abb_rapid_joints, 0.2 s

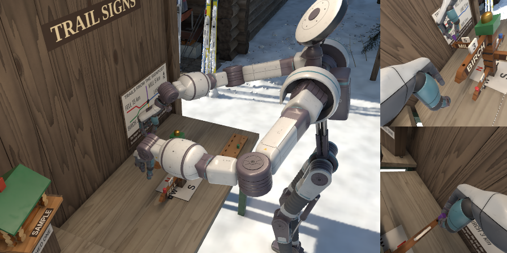R joints 82 -2 -74 69 44 -68 39, 764 303 301, -1 0 -100, 86 51 -1, 3, tips 21 42 153, 24 74 155, 9 56 79. L joints 48 81 -44 94 96 -49 -25, 628 562 287, 0 1 -100, -87 49 0, 22, tips 21 -29 153, 22 -88 155, 9 -55 92. Torso joints 552. Base. Camera -112 1559 1347, 38 -74 -56, -90 -43 -3
T_ROB_R: MoveAbsJ [81.6,-1.6,-74.0,69.4,44.1,-68.4,39.0], vmax, fine, tool0;
T_ROB_R: g_MoveTo 2.7;
T_ROB_R: Set_thumb [21.1,42.1,152.7];
T_ROB_R: Set_index [23.8,74.4,154.7];
T_ROB_R: Set_middle [8.9,56.0,78.7];
T_ROB_L: MoveAbsJ [47.7,80.9,-43.9,94.3,96.2,-49.4,-24.9], vmax, fine, tool0;
T_ROB_L: g_MoveTo 22.0;
T_ROB_L: Set_thumb [21.5,-28.6,153.0];
T_ROB_L: Set_index [22.4,-87.5,154.6];
T_ROB_L: Set_middle [8.8,-54.5,92.3];
Set_torso [552.3];
Set_base [0.0,0.0,0.0];

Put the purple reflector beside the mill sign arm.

T_ROB_R: MoveAbsJ [81.0,-1.2,-74.2,70.1,43.1,-67.8,39.8], vmax, fine, tool0;
T_ROB_R: g_MoveTo 0.0;
T_ROB_R: Set_thumb [22.3,55.1,149.3];
T_ROB_R: Set_index [25.8,61.6,150.7];
T_ROB_R: Set_middle [8.8,56.1,78.8];
T_ROB_L: Set_thumb [21.6,-28.3,153.1];
T_ROB_L: Set_index [21.8,-87.4,154.5];
T_ROB_L: Set_middle [8.8,-54.6,92.3];
Set_base [-0.1,0.1,0.0];
